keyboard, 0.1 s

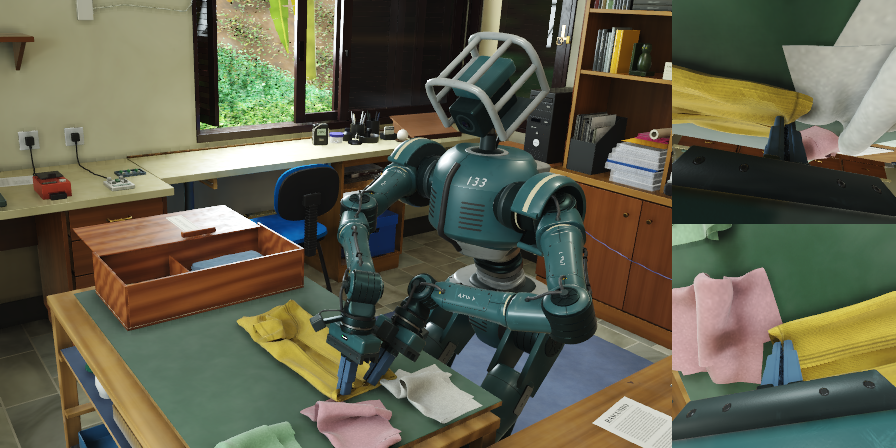R 40 733 1153, -15 98 -15, -58 4 81, 2. L 97 732 1191, -52 77 -38, 58 -1 -82, 3. Base. Camera 764, 1 32 95, 100 -3 0

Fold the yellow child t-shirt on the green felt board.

R> a1 r2 x1 L> r2 w1 x1
